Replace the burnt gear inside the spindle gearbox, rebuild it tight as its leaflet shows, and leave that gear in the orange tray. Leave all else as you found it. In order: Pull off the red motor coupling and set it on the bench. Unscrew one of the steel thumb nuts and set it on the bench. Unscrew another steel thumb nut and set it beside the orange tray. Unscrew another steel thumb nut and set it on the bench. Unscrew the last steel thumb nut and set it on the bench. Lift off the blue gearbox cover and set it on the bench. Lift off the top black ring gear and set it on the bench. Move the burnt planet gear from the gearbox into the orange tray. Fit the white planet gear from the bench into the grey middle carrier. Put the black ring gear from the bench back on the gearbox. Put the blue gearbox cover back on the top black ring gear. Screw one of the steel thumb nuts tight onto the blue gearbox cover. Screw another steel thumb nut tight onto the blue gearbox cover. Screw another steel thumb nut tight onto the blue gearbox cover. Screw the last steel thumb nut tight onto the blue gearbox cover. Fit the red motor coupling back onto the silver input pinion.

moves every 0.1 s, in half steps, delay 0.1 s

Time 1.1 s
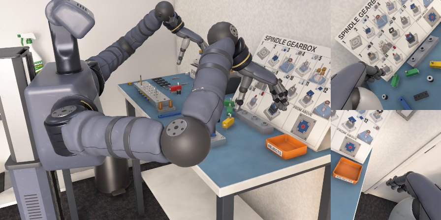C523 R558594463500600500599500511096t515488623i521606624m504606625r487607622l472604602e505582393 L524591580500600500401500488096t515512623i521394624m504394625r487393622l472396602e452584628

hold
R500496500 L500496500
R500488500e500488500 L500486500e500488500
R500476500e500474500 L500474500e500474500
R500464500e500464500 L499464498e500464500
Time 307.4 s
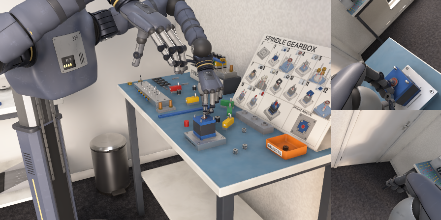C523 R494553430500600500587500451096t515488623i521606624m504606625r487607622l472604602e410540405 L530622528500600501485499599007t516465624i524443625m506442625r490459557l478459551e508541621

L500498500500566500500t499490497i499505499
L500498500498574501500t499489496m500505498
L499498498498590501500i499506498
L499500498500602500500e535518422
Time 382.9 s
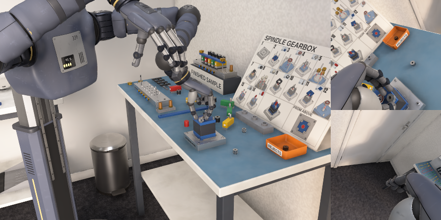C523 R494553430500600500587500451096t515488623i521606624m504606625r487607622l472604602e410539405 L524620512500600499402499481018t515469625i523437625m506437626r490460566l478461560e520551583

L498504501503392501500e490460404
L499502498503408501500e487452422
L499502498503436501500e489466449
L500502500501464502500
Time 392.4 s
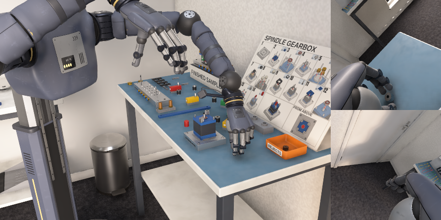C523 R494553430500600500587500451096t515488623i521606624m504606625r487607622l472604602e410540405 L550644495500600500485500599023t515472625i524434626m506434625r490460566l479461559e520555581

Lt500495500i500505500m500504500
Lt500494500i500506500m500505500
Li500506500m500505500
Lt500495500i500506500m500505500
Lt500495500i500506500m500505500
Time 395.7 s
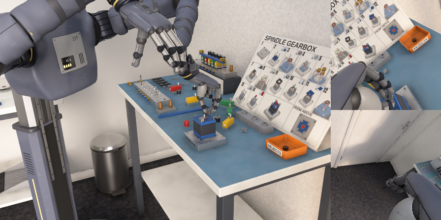C523 R494553430500600500587500451096t515488623i521606624m504606625r487607622l472604602e410540405 L529615514500600499409500459006t515464624i524443626m506442625r490457556l478458551e518534577

L457510537504442502500e501508481
L474512520504468502500
L491510508
L498506501501498502500
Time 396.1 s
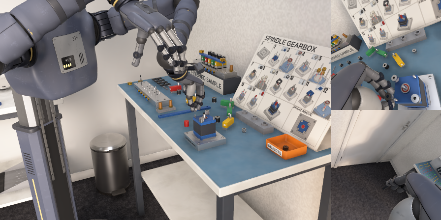C523 R494553430500600500587500451096t515488623i521606624m504606625r487607622l472604602e410540405 L519617523501600500435500424006t515464624i524443626m506442625r490457556l478458551e518535573

hold
Lt501489496m500504499
L498500501
L500502500
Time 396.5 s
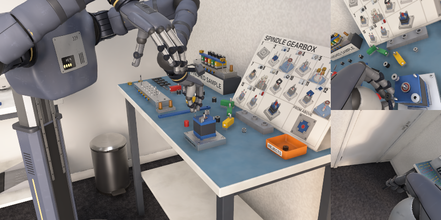C523 R494553430500600500587500451096t515488623i521606624m504606625r487607622l472604602e410540405 L519617523500600500436500423006t515464624i524443626m506442625r490457556l478458551e518536573

L502508499
L502516499
L502518499
L500516500
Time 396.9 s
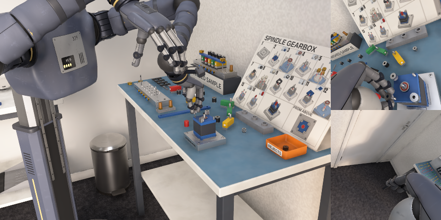C523 R494553430500600500587500451096t515488623i521606624m504606625r487607622l472604602e410540405 L519619523500600500436500423006t514464624i524443626m506442625r490457556l478458551e518537573

hold
hold
hold
hold
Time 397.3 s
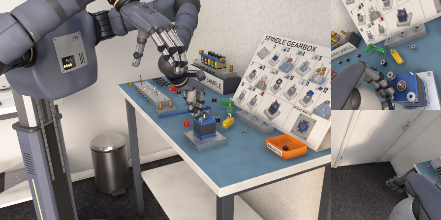C523 R494553430500600500587500451096t515488623i521606624m504606625r487607622l472604602e410540405 L520621523500600500436500423006t515464624i524443626m506442625r490457556l478458551e519538572

hold
L499500503500516500500
L499500503500536500500
L499500503498566501500e498480536
L499500503498594501500
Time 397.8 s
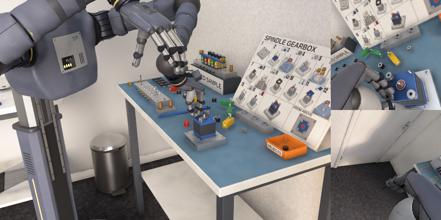C523 R494553430500600500587500451096t515488623i521606624m504606625r487607622l472604602e410540405 L520621523500600501426500433006t515464624i524443626m506442625r490457556l478458551e519537574

L499500503500606500500e498502587
L499500503500606500500e495524614
L498500501498606501500e485536629
L499500503498608501500e472534630
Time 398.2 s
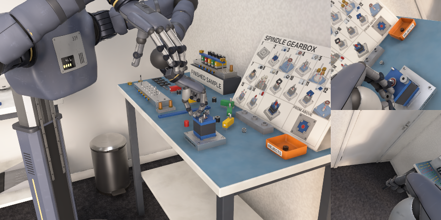C523 R494553430500600500587500451096t515488623i521606624m504606625r487607622l472604602e410540405 L520621523500600501400500502006t515464624i524443626m506442625r490457556l478458551e518537592

L501500502498606501500
L501500502497602499500t500490497i498508497
L500500500497586499500e474482550
L500500500498570501500
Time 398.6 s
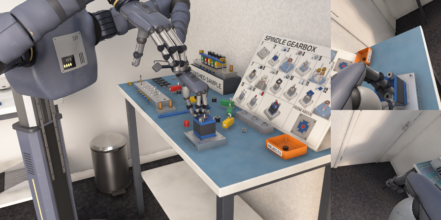C523 R494553431500600500587500451096t515488623i521606624m504606625r487607622l472604602e410540405 L520621523500600501432499573006t515464624i524443626m506442625r490457556l478458551e511541615

L500500500499562503500
L498500501498556501500
L501498502498546501500
L503498501500540500500e502486487
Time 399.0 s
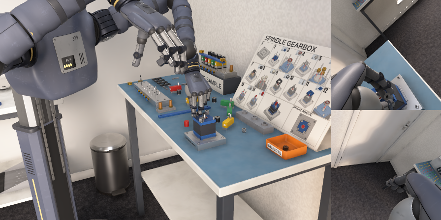C523 R494553430500600500587500451096t515488623i521606624m504606625r487607622l472604602e410540405 L519622523500600500475499597006t514464624i524444626m506442625r490457556l478458551e509533616

L502500499499538498500e503530510
L500500500499538498500e503554521
L501500502500540500500
L503500501501550502500
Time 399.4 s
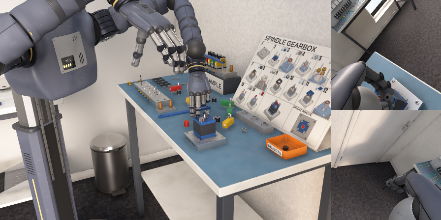C523 R494553431500600500587500451096t515488623i521606624m504606625r487607622l472604602e410540405 L520621523500600500504500600006t514465624i524444625m506443625r490457556l478458551e510536616

L502500499500566500500
L500500500500576500500
L502500499500590500500
L502500499500602500500e530518425
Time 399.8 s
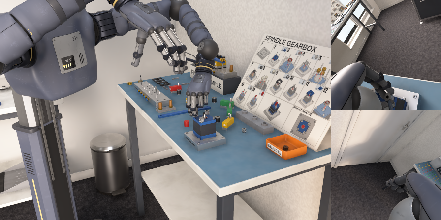C523 R494553430500600500587500451096t515488623i521606624m504606625r487607622l472604602e410540405 L520621524500600501548500587006t514465624i524444626m506443625r490457556l478458551e513545613

L501500497500606500500
L501500497500608500500e525510404
L499500498500610500500
L499500498502610499500e512498405
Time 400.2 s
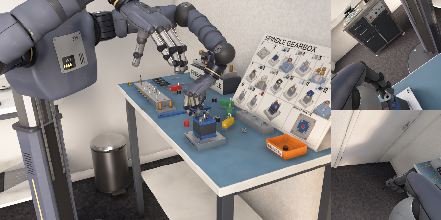C523 R494553431500600500587500451096t515488623i521606624m504606625r487607622l472604602e410540405 L520621523500600499596500527006t515465624i524444626m506443625r490457556l478458551e519549596

L499500498502608499500
L499498498502608499500e501492423
L499500498501608497500e498484437
L497500499501606497500
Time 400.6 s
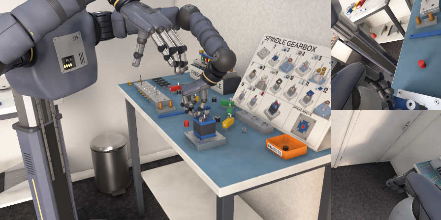C523 R494553430500600500587500451096t515488623i521606624m504606625r487607622l472604602e410540405 L520621523499600499585501448006t515465624i524444626m506443625r490457556l478458551e520549578

L500498500502582499500e496486465
L500498500502552499500
L500498500501526497500
hold
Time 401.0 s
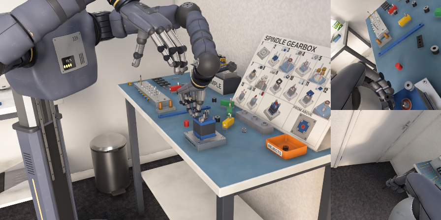C523 R494553430500600500587500451096t515488623i521606624m504606625r487607622l472604602e410540405 L520622523498600500540500408006t515465624i524444626m506443625r490457556l478458551e519546570

hold
L500498500501498497500t500491497i499505498
L500496500501494497500t500496499i500502499m500501499
L500494500500482500500t500501500i500499500m500499500
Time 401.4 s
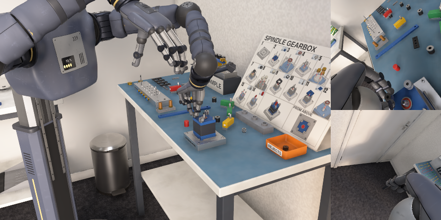C523 R494553430500600500587500451096t515488623i521606624m504606625r487607622l472604602e410540405 L520621523500600500537500407007t515465624i524444626m506443625r490457556l478458551e519546570

L501494502500466500500t500502500i500498500m500498500
L499494503500434500500t500503500i499497500m500497500e502504524
L499496503500406500500t500504500i499497500m500497500
L501498502500396500500e504512554
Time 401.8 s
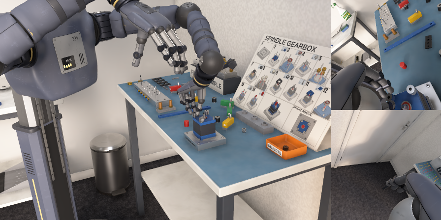C523 R494553430500600500587500451096t515488623i521606624m504606625r487607622l472604602e410540405 L520620523500600500563500422012t514468624i524441626m506440625r490457556l478458551e520547573

L501500502500394500500t500501500i500497500r500501502l500501501
L501500502500394500500m500499500r500502504l501502503e496500576
L499500503500394500500r500503505l501502506
L498500501499392498500r500501506l500501504e486498591
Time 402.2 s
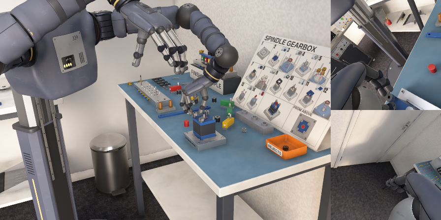C523 R494553430500600500587500451096t515488623i521606624m504606625r487607622l472604602e410540405 L520620523500600501600500491017t514470624i523438626m506438625r490458558l478459552e520548586

L498500501499392498500
L499500503497394499500m501500500r500499503l500500502e473492592
L499500503497396499500r500500502
L498498501497406499500r500500502e471478566
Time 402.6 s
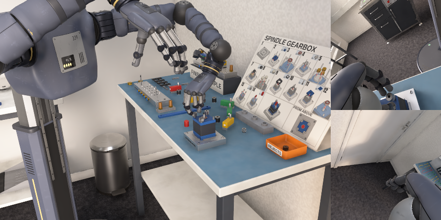C523 R494553430500600500587500451096t515488623i521606624m504606625r487607622l472604602e410540405 L520620523500600501574499567017t514470624i523437626m506437625r490459564l478460557e516547606

L497500499499418498500l501500501
L497500499499426498500r500501501
L497500499500436500500l500500501
L497498499500446500500l500501501
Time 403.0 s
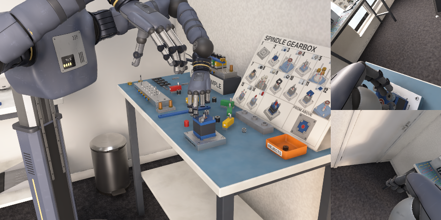C523 R494553431500600500587500451096t515488623i521606624m504606625r487607622l472604602e410540405 L520620524500600501518499598017t514470624i523437626m507437625r490459566l479460558e510541617

L497500499500450500500e493488509
L497500499500448500500e494520517
L498500501500442500500
L501500502500438500500
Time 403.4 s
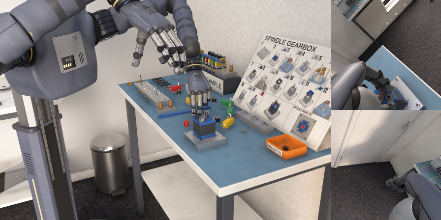C523 R494553430500600500587500451096t515488623i521606624m504606625r487607622l472604602e410540405 L519620523500600501478499598017t514470624i523437626m507437625r490460566l479461559e509540620

L502500499500436500500
L501500497500424500500
L501498497499410498500
L501498497501402497500e536512423
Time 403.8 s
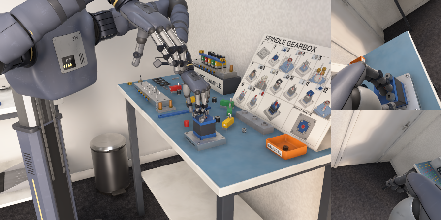C523 R494553431500600500587500451096t515488623i521606624m504606625r487607622l472604602e410540405 L520620524499600501433499574017t514470624i523437626m507437625r490460566l479461559e510545618

L499500498502396499500
L499502498502394499500e535508389
L499502498503392501500
L500502500503392501500e517522398
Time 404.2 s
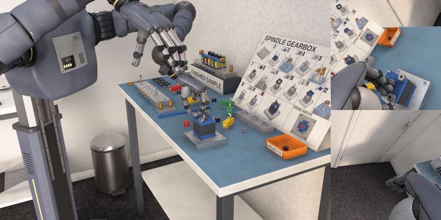C523 R494553430500600500587500451096t515488623i521606624m504606625r487607622l472604602e410540405 L520620523500600499400500506017t514470624i523437626m507437625r490460566l479461559e518548599

L498506501503392501500e509504404
L498506501503408501500e503478422
L499502498503438501500e499472447
L500502500503466501500e498480469
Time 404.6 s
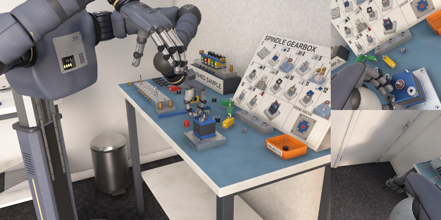C523 R494553430500600500587500451096t515488623i521606624m504606625r487607622l472604602e410540405 L520621523500600499424500434017t514470624i523437626m507437625r490460566l479461559e520548580

L499500503501486502500
L498500501
hold
L500500500500500500500
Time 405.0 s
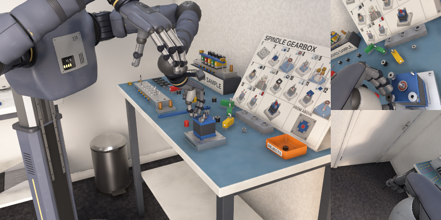C523 R494553430500600500587500451096t515488623i521606624m504606625r487607622l472604602e410540405 L519621523500600500436500423017t514470624i523437626m507437625r490460566l479461559e520546576

hold
Lt501495500i500506500m500505500
L500500500500504500500
L500500500500510500500t500495500i500507500m500506500
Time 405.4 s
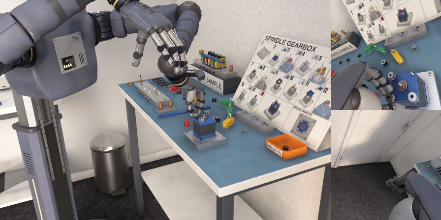C523 R494553430500600500587500451096t515488623i521606624m504606625r487607622l472604602e410540405 L519621523500600500436500423015t515469624i523438626m507439626r490460566l479461559e520546576

L500500500500518500500t500501500i500503500
L500500500500544500500t501495498i500503498m499502498
L500500500500578500500t501490497i499505498m499503498r500499498l500499498e498478545
L498500501500600500500t501486496i499506498m499504498r500500497l501500497
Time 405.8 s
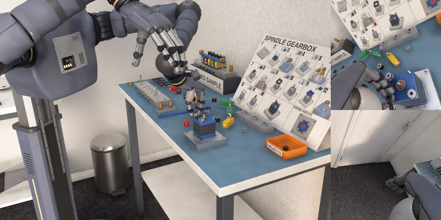C523 R494553430500600500587500451096t515488623i521606624m504606625r487607622l472604602e410540405 L520621523500600500423500437010t515468625i524443626m506443626r490460566l479461559e520545578

L499500503498606501500i499505498r500500497l501499497e490476589
L499500503498608501500i499506498m500504498r500500497l501499498
L499500503498608501500t499489497r500500497l500500498e474506617
L501500502498606501500r500500497l500500498
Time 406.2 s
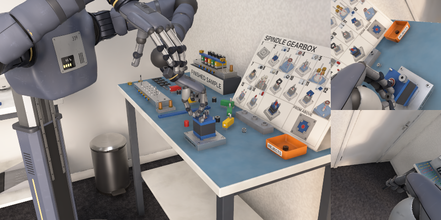C523 R494553430500600500587500451096t515488623i521606624m504606625r487607622l472604602e410540405 L519621523499600501401499511006t516465624i524443625m506443625r490460562l479460556e518540596

L501500502497604499500
L501500502497596499500r500499497l500499498
L501500502498578501500e479478535
L501500502498564501500
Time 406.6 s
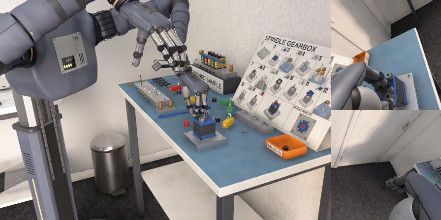C523 R494553431500600500587500451096t515488623i521606624m504606625r487607622l472604602e410540405 L519621523500600501437499578006t516464624i524443626m506443625r490460559l479460554e511541616

L500500500498560501500t498491497m500505498r499499498l500499498
L500500500500552500500
L503500501500544500500e501476486
L503500501500542500500r500498499e502514503
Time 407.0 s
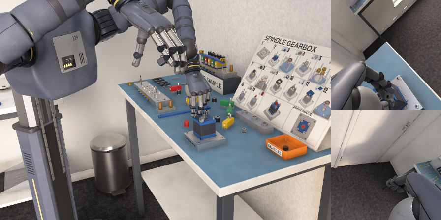C523 R494553430500600500587500451096t515488623i521606624m504606625r487607622l472604602e410540405 L519621523500600500478500597006t515464624i524443626m506442625r490458557l478458551e509533616

L502500499500542500500e504544514
L503500501500542500500
L503500501500552500500
L503500501500566500500
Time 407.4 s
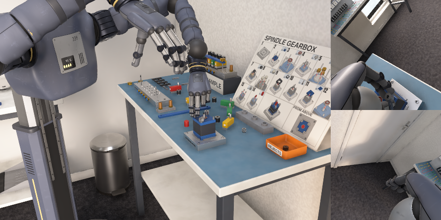C523 R494553431500600500587500451096t515488623i521606624m504606625r487607622l472604602e410540405 L520621523500600501509499600006t515465624i524444626m506443625r490457556l478458551e510539617

L500500500498576501500
L502500499500588500500
L502500499500600500500e532520424
L500500500500608500500
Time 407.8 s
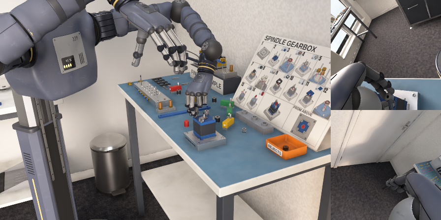C523 R494553431500600500587500451096t515488623i521606624m504606625r487607622l472604602e410540405 L520621524500600500561500579006t515465624i524444626m506443625r490457556l478458551e514547611

L499500498500610500500e525506404
L499500498502610499500
L499498498502608499500e513498404
L499500498502608499500
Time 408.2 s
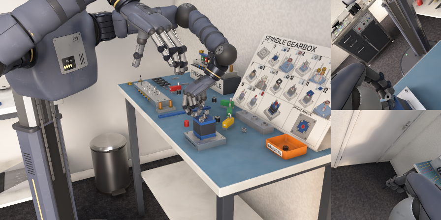C523 R494553430500600500587500451096t515488623i521606624m504606625r487607622l472604602e410541405 L520621523500600499600500509006t515465624i524444626m506443625r490457556l478458551e519550592

L499500498502610499500e502494420
L499500498503610498500
L500500500503608498500e496486442
L500498500502584499500
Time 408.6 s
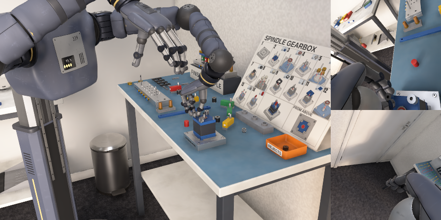C523 R494553430500600500587500451096t515488623i521606624m504606625r487607622l472604602e410540405 L520622523499600499574500433006t515465624i524444626m506443625r490457556l478458551e520549575

L500498500501554497500
L498500501501530497500
hold
L500498500
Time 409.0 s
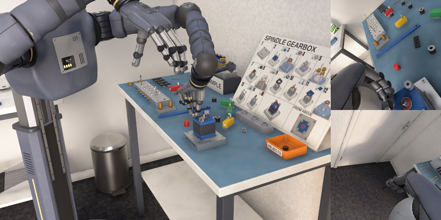C523 R494553430500600500587500451096t515488623i521606624m504606625r487607622l472604602e410540405 L520622523499600499537500407006t515465624i524444626m506443625r490457556l478458551e519547571

Lt498489496i498506497
Lt498491497i498506498m500503499
L500498500502498499500t499496499i499502499m500501499
L500496500502496499500t500501500i501500500m500499500
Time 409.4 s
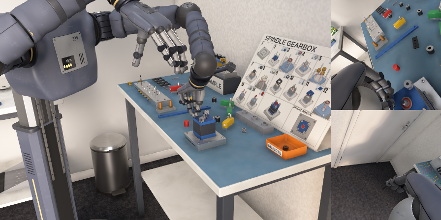C523 R494553430500600500587500451096t515488623i521606624m504606625r487607622l472604602e410540405 L520621523500600500537500407007t515465624i524444625m506443625r490457556l478458551e519546570

L498494501500484500500t500502500i501498500m500499500
L498494501500470500500t500503500i500497500m500497500
L501496502500442500500t500504500i500496500m500496500e501502522
L501498502499412498500m500497500
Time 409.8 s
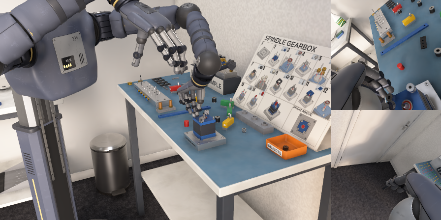C523 R494553430500600500587500451096t515488623i521606624m504606625r487607622l472604602e410540405 L520621523500600501553501415013t515468624i524441626m506440625r490457556l478458551e520547571

L501500502500396500500t500501500i500497500r500501502l500501501e503508552
L501500502500394500500i499498500r500504504l501503503
L501498502500392500500m500499500r500501505l501502505
L499498503498392501500r500501503e493504587
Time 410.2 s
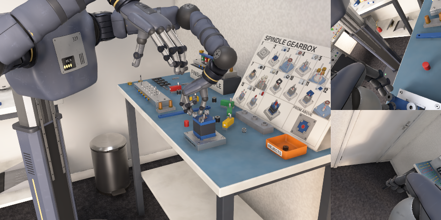C523 R494553430500600500587500451096t515488623i521606624m504606625r487607622l472604602e410540405 L520620523500600501597500477017t515470624i524437626m506438625r490459559l479461553e520549581

L499500503497394499500r500499504l500500502
L499500503499394498500r500499503l500500502e480494593
L498500501500392500500r500500503
L500498500500394500500l500500502e468480588
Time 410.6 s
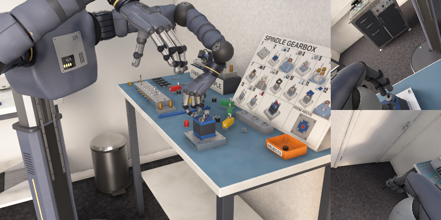C523 R494553431500600500587500451096t515488623i521606624m504606625r487607622l472604602e410540405 L520621524500600501583499556018t515470624i524437626m506437625r490458563l478461557e517549601

L498498501497404499500
L497500499499416498500r500501501l500500502
L497500499499424498500r500501501e480466533
L497498499499434498500r500500501l501500501
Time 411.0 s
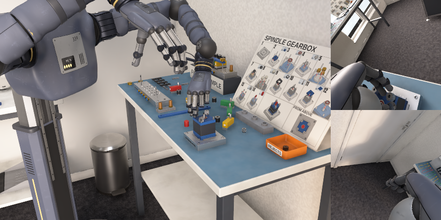C523 R494553431500600500587500451096t515488623i521606624m504606625r487607622l472604602e410540405 L520621524500600501527499596018t515470624i524437626m506437625r490460565l478461559e511545616

L497498499500444500500r500500501e489470513
L497500499500448500500e493496516
L498500501500448500500e494520517
L498502501500442500500e496538514
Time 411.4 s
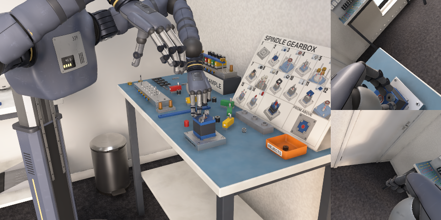C523 R494553430500600500587500451096t515488623i521606624m504606625r487607622l472604602e410540405 L519620523500600501484499599018t515470624i524437626m506437625r490460566l479461560e509539619

L500500500500436500500e499554510
L502498499499432498500
L502500499499422498500
L501498497500410500500
